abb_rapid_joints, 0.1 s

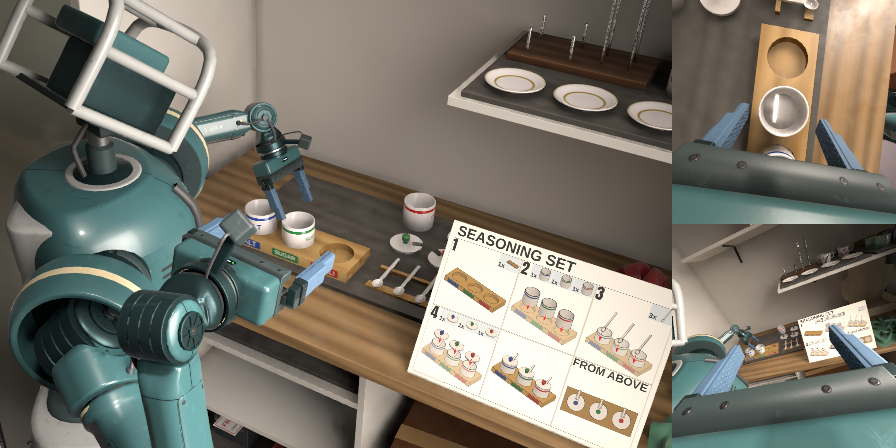R joints 49 48 31 132 -62 89 19, 278 -225 570, 45 88 -15, 88 -47 -11, 110. L joints -47 52 55 96 -91 80 -61, 269 574 121, 37 -26 -89, -57 -82 0, 87. Torso joints 501. Base. Camera 320 -978 1089, 2 84 -55, 100 0 4
T_ROB_R: MoveAbsJ [48.7,48.0,30.7,132.2,-61.6,89.2,19.3], vmax, fine, tool0;
T_ROB_R: g_MoveTo 110.0;
T_ROB_L: MoveAbsJ [-47.3,52.4,54.8,95.6,-91.1,79.9,-61.2], vmax, fine, tool0;
T_ROB_L: g_MoveTo 87.0;
Set_torso [501.2];
Set_base [0.0,0.0,0.0];

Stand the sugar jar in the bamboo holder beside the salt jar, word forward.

T_ROB_R: MoveAbsJ [48.6,47.9,30.8,132.2,-61.6,89.3,19.3], vmax, fine, tool0;
T_ROB_L: MoveAbsJ [-47.5,46.9,56.6,104.3,-99.6,75.9,-39.3], vmax, fine, tool0;
